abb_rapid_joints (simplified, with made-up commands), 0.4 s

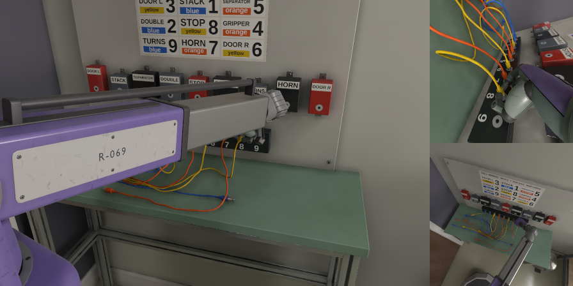R joints 4 80 282 53 -66 -132, 882 83 896, 57 14 -81, -17 98 6, 0, tips 22 36 104, 20 58 102, 7 32 70, -8 29 64, -17 31 56. Torso joints 692. Base. Camera -33 -403 1367, 76 49 -42, 54 -84 -1
MoveAbsJ [4.2,80.1,281.9,53.0,-66.3,-131.7], v10, fine, tool0;
g_MoveTo 0.0;
Set_thumb [21.7,36.3,103.8];
Set_index [19.7,58.1,102.3];
Set_middle [7.3,32.2,70.1];
Set_ring [-7.6,28.7,64.0];
Set_little [-16.8,30.8,56.4];
Set_torso [691.6];
Set_base [0.0,0.0,0.0];

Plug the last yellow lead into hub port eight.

MoveAbsJ [4.0,80.2,290.0,52.9,-66.1,-131.5], v100, fine, tool0;
g_MoveTo 0.1;
Set_thumb [20.2,56.3,89.8];
Set_index [22.8,41.0,90.3];
Set_middle [7.3,32.2,70.2];
Set_ring [-8.6,28.4,63.0];
Set_little [-16.2,30.8,56.7];
Set_base [0.1,0.1,0.0];
